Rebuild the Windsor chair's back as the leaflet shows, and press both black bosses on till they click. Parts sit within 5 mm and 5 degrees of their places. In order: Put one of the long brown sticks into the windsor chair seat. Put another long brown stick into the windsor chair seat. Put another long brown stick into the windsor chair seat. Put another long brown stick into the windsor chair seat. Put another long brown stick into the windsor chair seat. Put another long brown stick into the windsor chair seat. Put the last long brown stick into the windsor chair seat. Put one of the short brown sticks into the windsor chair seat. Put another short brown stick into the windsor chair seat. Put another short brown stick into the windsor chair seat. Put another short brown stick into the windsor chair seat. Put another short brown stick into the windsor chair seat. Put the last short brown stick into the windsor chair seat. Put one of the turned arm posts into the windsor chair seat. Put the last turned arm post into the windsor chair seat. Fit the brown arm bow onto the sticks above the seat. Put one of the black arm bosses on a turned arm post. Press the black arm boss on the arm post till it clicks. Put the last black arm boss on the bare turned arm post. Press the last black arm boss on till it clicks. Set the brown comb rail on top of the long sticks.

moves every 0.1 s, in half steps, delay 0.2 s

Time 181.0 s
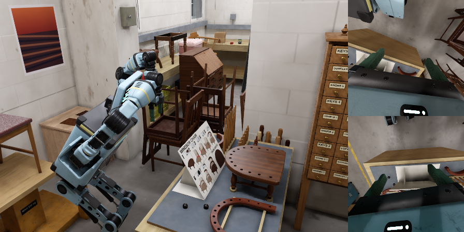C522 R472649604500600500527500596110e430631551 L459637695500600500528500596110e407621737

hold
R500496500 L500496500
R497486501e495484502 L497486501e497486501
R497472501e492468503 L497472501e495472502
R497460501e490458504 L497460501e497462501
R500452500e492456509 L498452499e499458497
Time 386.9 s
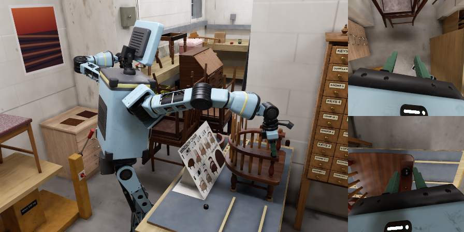C522 R616670539520598497482501402036e529599540 L409650788524594525572500431046e336599726

hold
hold
R500500500500500500464
hold
hold
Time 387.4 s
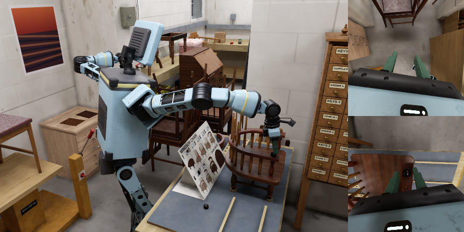C522 R617668539520598497482501402036e530599542 L409650788524594525572500431046e336599726

hold
hold
hold
hold
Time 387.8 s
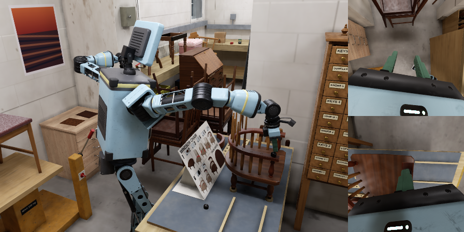C522 R617668539520598497482501402000e530599542 L409650788524594525572500431046e336599726

hold
R500502500
R500506500
R498510499
R498510499
R500510500
R500514500
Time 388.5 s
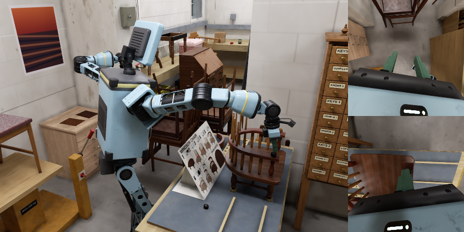C522 R617669539520598497482501402000e530600542 L409650788524594525572500431046e336599726

R501518498
R501524498499500502500
R499526497
R499530497
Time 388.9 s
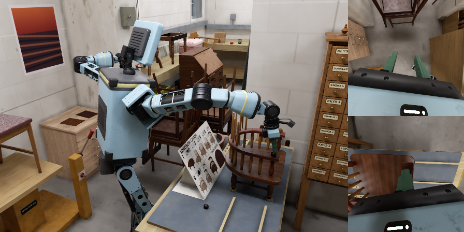C522 R617669539521598497482501402000e530600542 L409650788524594525572500431046e336599726

R503502497500500500500
R502502496499500502500
hold
R498504499
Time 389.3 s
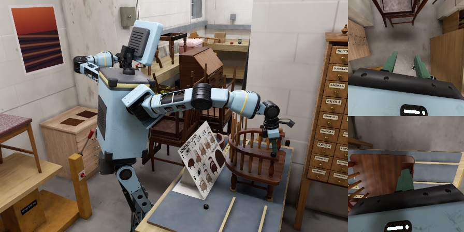C522 R617670540521598496482500402000e531600542 L409650788524594525572500431046e336599726

hold
hold
hold
hold
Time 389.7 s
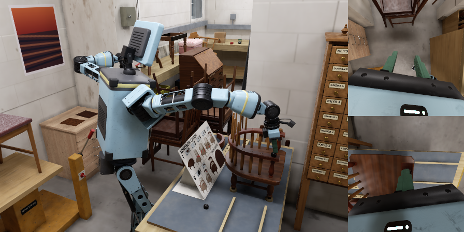C522 R617670539521598496482500402000e531600542 L409650788524594525572500431046e336599726

hold
R496480498499500502540
R493452497499500502540
R483420493501500498540 L500500500
R471406488501500498540
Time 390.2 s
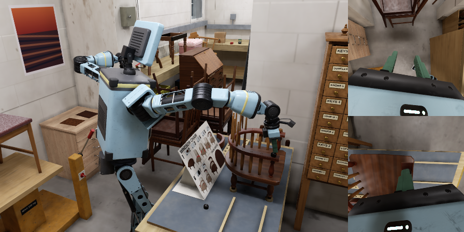C522 R617668539520598496482500402002e530599542 L409650788524594525572500431046e336599726

R462398482501500498540
R460400481499500497540
R458404482498500499540
R449408483500500500536
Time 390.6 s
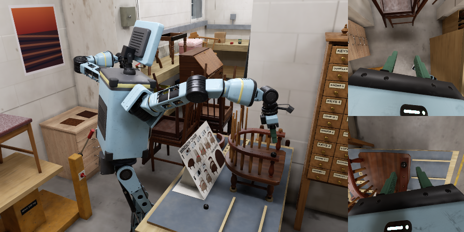C522 R610646536522597496482501402067e520585536 L409650788524594525572500431046e336599726

R433420485499500497500
R417438487
R403460489501498498500
R396482493501498498500
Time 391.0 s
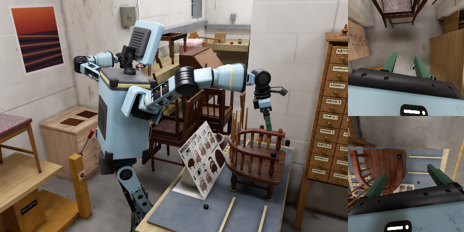C522 R600628532524597496482500402110e509577530 L409650788524594525572500431046e336599726

R392500498499500497500
R392512500
R393526502501500498500
R399540503499500497500
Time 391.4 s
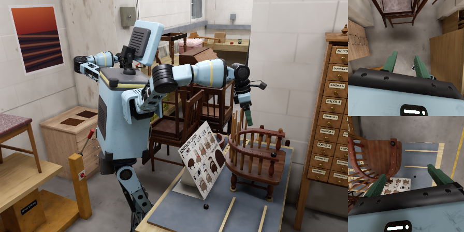C522 R574623530527596495483500402110e481572516 L409650788524594525572500431046e336599726

R409556505499500497500e420524464
R422572510499498497500e434538461
R434586513499498497500e447528476
R444590513499500497500e459526483
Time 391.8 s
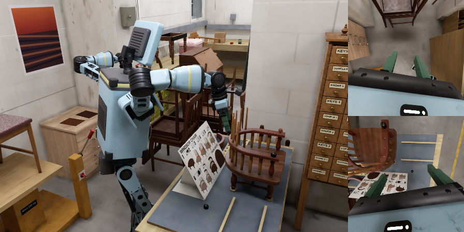C522 R555631530530595494482500402110e466574509 L409650788524594525572500431046e336599726

R458572513499500497500e472532479
R470552509e483524484
R483526504501500498500e491508496
hold
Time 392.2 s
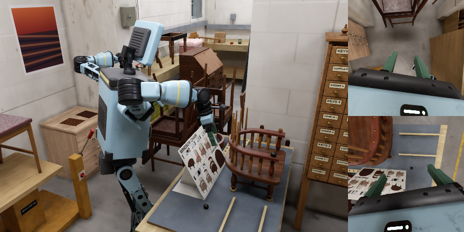C522 R543649533533594494483499401110e457581504 L409650788524594525572500431046e336599726

R500500500
hold
hold
hold
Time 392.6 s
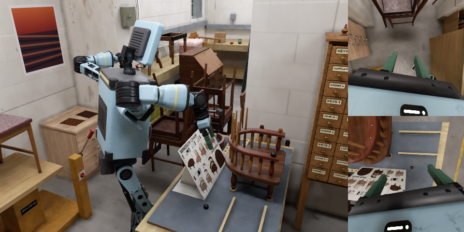C522 R541652533533594494483500401110e455582504 L409650788524594525572500431046e336599726

B500500499
B500501494
B500502488
B500503481
B500504475
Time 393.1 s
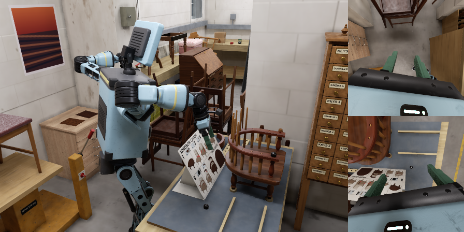C522 R539652532533594494482500402110e454582504 L411650788524594525571500430046e337599727

B499505468
B499505463
B500506457
B500507452
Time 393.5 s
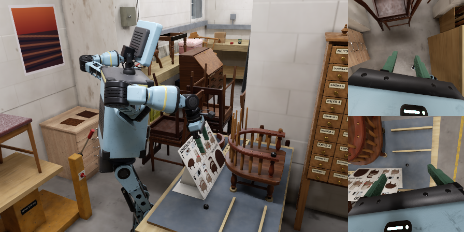C522 R530652525533594491474500403110e444582504 L423650791526594522565500424046e343599735

B500508446
B499509442
B499510438
B500510433
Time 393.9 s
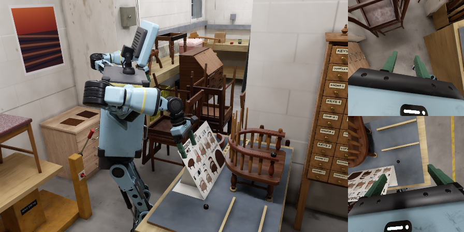C522 R511652514531594486459500409110e424582505 L447650793529594518553500415046e358599749

B500511429
B500511427
B500512423
B500512420
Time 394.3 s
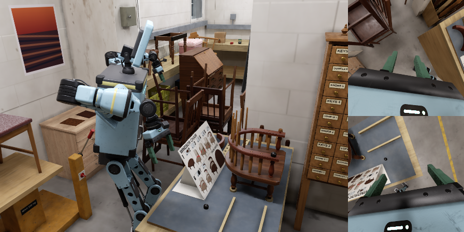C522 R483652503527594480441500419110e397582513 L478650790532594512534500406046e382599765

B499512418
B499512417
B500513417
B500513417
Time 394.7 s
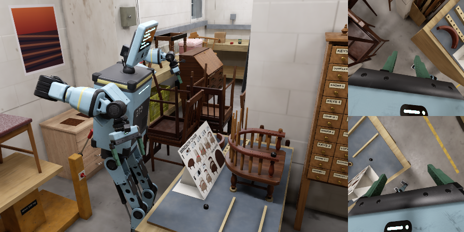C522 R443652499521594473421500438110e360582535 L518650776534594502507500400046e422599780

B500513417
B500513417
B500512417
B500512420
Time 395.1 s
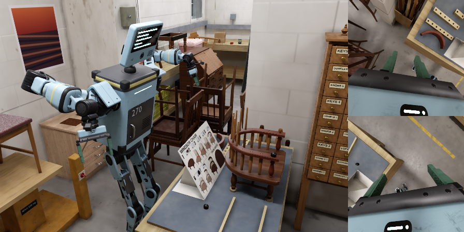C522 R407652505514594469408500460110e336582561 L550650754534594494481500402046e458599782

B499512422
B499511424
B500511426
B500511430
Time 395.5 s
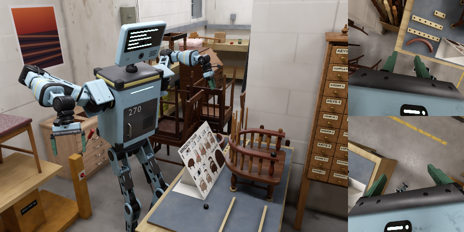C522 R376652519506594467401500484110e320582590 L574650726531594486458500409046e492599775

B500510434
B500509438
B499509442
B499508447
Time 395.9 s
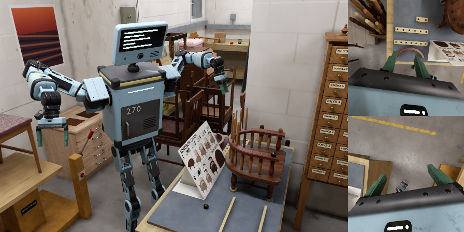C522 R353652536499594466400500504110e312582617 L589650699528594480441500420046e518599764

B500507453
B500506459
B500505464
B499505470
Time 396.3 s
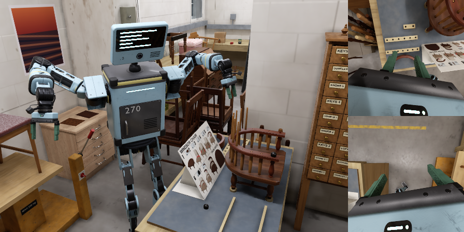C522 R339652550494594467402500517110e310582634 L595650680525594476430500428046e532599755

B499504477
B500503483
B500501489
B500500495
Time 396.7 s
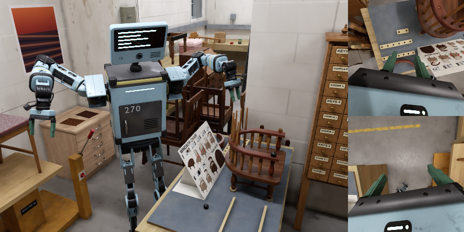C522 R332652560491594467403500526110e310582647 L598650668523594474425500434046e542599746

hold
hold
hold
hold
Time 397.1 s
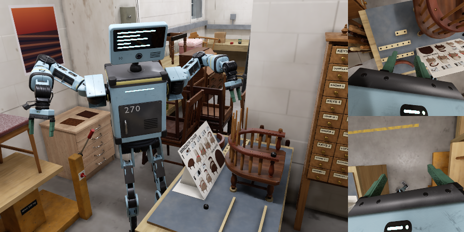C522 R330652561491594467404500527110e310582649 L598650665522594474424500435046e544599744

hold
hold
L505522509502504501500
L514546519502510501500
L522570529504516502500
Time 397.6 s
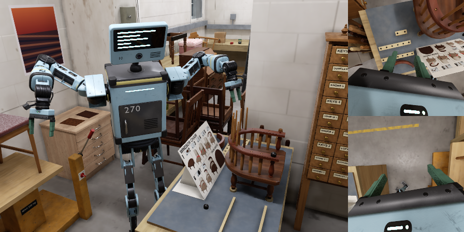C522 R331652561491594467404500527110e310582649 L598650665522594474424500435046e544599744

L526588535503520503500
L526598535503522503500e512534503
L521598528506522502500e518534499
L500590500506522502500e526526489
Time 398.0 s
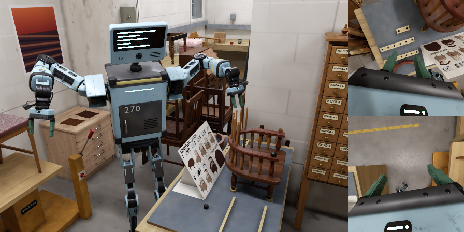C522 R331652561491594468404500527110e310582649 L603667672517595474416500446046e546606746

L476574468504520502500
L452540439504514502500
L438506420
L433488413501502498500e535502469
